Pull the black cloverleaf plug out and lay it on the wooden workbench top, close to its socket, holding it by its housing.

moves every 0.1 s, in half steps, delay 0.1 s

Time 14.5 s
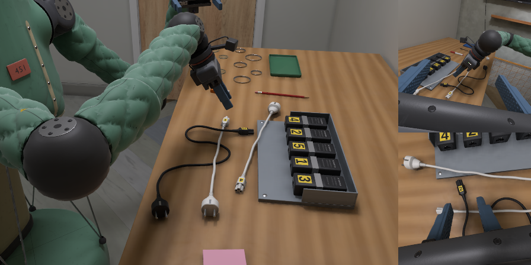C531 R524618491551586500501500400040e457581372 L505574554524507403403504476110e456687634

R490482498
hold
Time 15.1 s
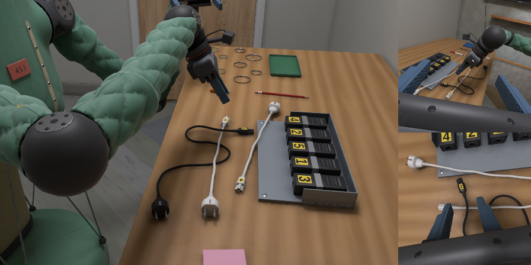C531 R522615491550586500501499400040e456579372 L506575554524507403403504476110e456687634

hold
hold
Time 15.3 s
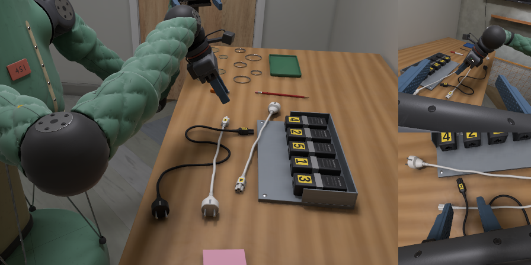C531 R522615491550586500501499400040e456579372 L506575554524507403403504476110e456687634

hold
hold
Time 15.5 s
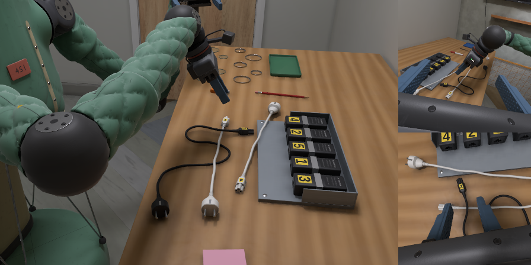C531 R522616491550586500501499400040e456579372 L506575554524507403403504476110e456687634

done
